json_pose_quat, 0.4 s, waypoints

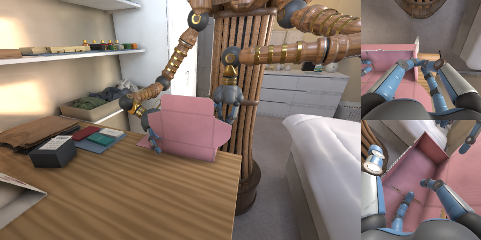R 550 -210 820, -5 85 -52, 100 1 -8, 195, tips 0 -125 173, 10 0 179, 0 133 164, -42 0 176. L 481 21 897, 0 0 -100, -74 68 0, 129, tips 0 10 179, 13 -1 181, 0 -139 161, -13 0 181. Base. Camera 1193 98 1235, -84 -35 -42, -38 92 -1
{"right": {"position": [0.550, -0.210, 0.820], "rotation": [0.373, -0.628, -0.604, -0.319], "gripper": 0.195, "thumb": [0.000, -0.125, 0.173], "index": [0.010, 0.000, 0.179], "middle": [0.000, 0.133, 0.164], "ring": [-0.042, 0.000, 0.176]}, "left": {"position": [0.481, 0.021, 0.897], "rotation": [0.000, -0.401, 0.916, 0.001], "gripper": 0.129, "thumb": [0.000, 0.010, 0.179], "index": [0.013, -0.001, 0.181], "middle": [0.000, -0.139, 0.161], "ring": [-0.013, 0.000, 0.181]}, "base": [0.000, 0.000, 0.000]}

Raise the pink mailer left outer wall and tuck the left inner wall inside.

{"right": {"position": [0.551, -0.225, 0.825], "rotation": [0.383, -0.626, -0.598, -0.323], "thumb": [0.000, -0.124, 0.173], "middle": [0.000, 0.139, 0.161], "ring": [-0.058, 0.000, 0.179]}, "left": {"position": [0.474, 0.022, 0.906], "rotation": [-0.005, -0.397, 0.918, 0.014], "index": [0.010, 0.000, 0.179], "middle": [0.000, -0.140, 0.161], "ring": [-0.010, 0.000, 0.179]}}
